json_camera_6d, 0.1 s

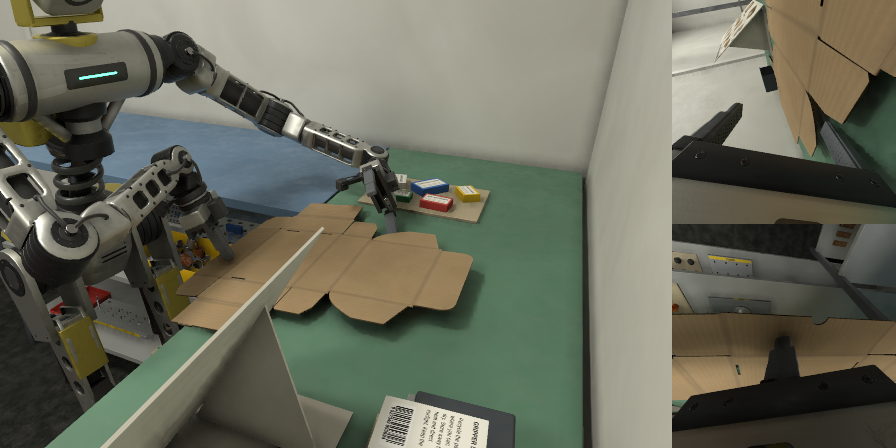R -224 60 1029, 42 83 37, 7 -43 90, 0. L 98 -25 1062, 1 61 -79, 42 71 56, 110. Base. Camera 511, 0 -90 -44
{"right": {"position": [-0.224, 0.060, 1.029], "rotation": [-0.906, 0.350, 0.236, 0.067, -0.433, 0.899], "gripper": 0.000}, "left": {"position": [0.098, -0.025, 1.062], "rotation": [-0.909, 0.338, 0.246, 0.417, 0.713, 0.563], "gripper": 0.110}, "base": [0.000, 0.000, 0.000]}

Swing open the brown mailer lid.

{"right": {"position": [-0.223, 0.065, 1.031], "rotation": [-0.908, 0.347, 0.236, 0.067, -0.434, 0.899], "gripper": 0.000}, "left": {"position": [0.098, -0.016, 1.042], "rotation": [-0.909, 0.337, 0.246, 0.417, 0.713, 0.563], "gripper": 0.110}, "base": [0.000, 0.000, 0.000]}
